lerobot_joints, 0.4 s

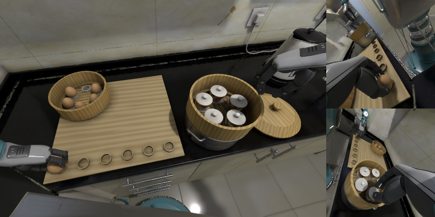R joints 119 71 -103 115 116 -60 -30, 438 -243 249, 1 0 -100, 36 93 0, 18, tips 15 30 124, 21 64 125, 4 63 125. L joints 64 112 -99 130 120 -31 -80, 229 369 53, 0 0 -100, -42 91 0, 33, tips 15 -22 124, 22 -70 125, 4 -70 125. Torso joints 288. Base. Head 6 54. Camera 148 8 533, 58 6 -81, 11 -99 0
{"right_j1.pos": 118.8, "right_j2.pos": 70.7, "right_j3.pos": -103.2, "right_j4.pos": 114.6, "right_j5.pos": 116.0, "right_j6.pos": -59.6, "right_j7.pos": -29.7, "right_grip.pos": 19, "right_thumb_x.pos": 15.2, "right_thumb_y.pos": 30.4, "right_thumb_z.pos": 124.1, "right_index_x.pos": 21.3, "right_index_y.pos": 63.6, "right_index_z.pos": 125.2, "right_middle_x.pos": 4.1, "right_middle_y.pos": 63.4, "right_middle_z.pos": 125.3, "left_j1.pos": 63.7, "left_j2.pos": 111.9, "left_j3.pos": -99.3, "left_j4.pos": 130.3, "left_j5.pos": 120.0, "left_j6.pos": -30.8, "left_j7.pos": -79.9, "left_grip.pos": 34, "left_thumb_x.pos": 15.1, "left_thumb_y.pos": -22.1, "left_thumb_z.pos": 124.1, "left_index_x.pos": 21.7, "left_index_y.pos": -70.0, "left_index_z.pos": 125.0, "left_middle_x.pos": 4.1, "left_middle_y.pos": -70.1, "left_middle_z.pos": 125.1, "t1.pos": 288.3, "forward.pos": 0.0, "left.pos": 0.0, "turn_left.pos": 0.0, "pan.pos": 6.4, "tilt.pos": 54.3}

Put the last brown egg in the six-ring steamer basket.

{"right_j1.pos": 118.8, "right_j2.pos": 70.7, "right_j3.pos": -103.2, "right_j4.pos": 114.5, "right_j5.pos": 116.0, "right_j6.pos": -59.6, "right_j7.pos": -29.7, "right_grip.pos": 19, "right_thumb_x.pos": 15.8, "right_thumb_y.pos": 30.5, "right_thumb_z.pos": 124.3, "right_index_x.pos": 21.3, "right_index_y.pos": 63.7, "right_index_z.pos": 125.2, "right_middle_x.pos": 4.3, "right_middle_y.pos": 62.7, "right_middle_z.pos": 125.2, "left_j1.pos": 64.3, "left_j2.pos": 115.8, "left_j3.pos": -93.7, "left_j4.pos": 132.9, "left_j5.pos": 121.2, "left_j6.pos": -33.8, "left_j7.pos": -74.1, "left_grip.pos": 19, "left_thumb_x.pos": 16.2, "left_thumb_y.pos": -37.9, "left_thumb_z.pos": 120.3, "left_index_x.pos": 21.1, "left_index_y.pos": -59.6, "left_index_z.pos": 122.3, "left_middle_x.pos": 4.4, "left_middle_y.pos": -64.4, "left_middle_z.pos": 123.3, "t1.pos": 288.4, "forward.pos": 0.0, "left.pos": 0.0, "turn_left.pos": 0.0, "pan.pos": 6.4, "tilt.pos": 54.3}
